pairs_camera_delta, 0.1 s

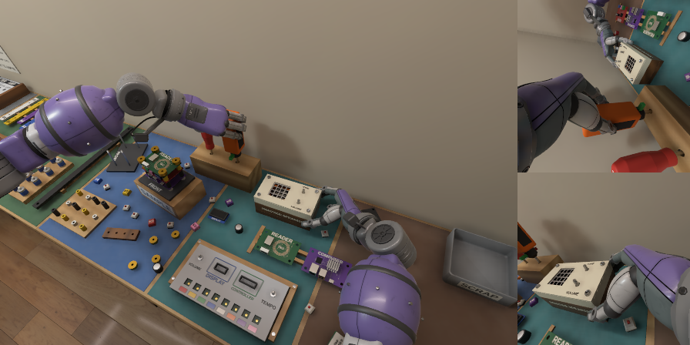R 129 89 713, -71 21 68, 37 -70 61, 74, tips 15 3 125, 24 92 126, 6 91 125, -10 41 59. L -74 -103 702, 36 1 93, -89 -29 35, 36, tips 17 -25 128, 22 -76 129, 2 -75 131, -16 -74 126. Base. Camera 630, -7 -67 -74

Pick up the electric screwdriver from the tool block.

R: position x=+0 y=+0 z=+0 rotation rx=-0.1 ry=-0.2 rz=-0.1 grip=-15 thumb thumb_x=+3 thumb_y=+47 thumb_z=-8 index index_x=-2 index_y=-26 index_z=-2 middle middle_x=+0 middle_y=-23 middle_z=-4 ring ring_x=+0 ring_y=+1 ring_z=-2 | L: position x=+0 y=-1 z=+1 rotation rx=-0.1 ry=+0.1 rz=-0.1 grip=-15 thumb thumb_x=-3 thumb_y=-40 thumb_z=-12 index index_x=+0 index_y=+12 index_z=-1 middle middle_x=+1 middle_y=+14 middle_z=-3 ring ring_x=+3 ring_y=+15 ring_z=-4 | base forward=+0 left=+0 turn_left=+0.0
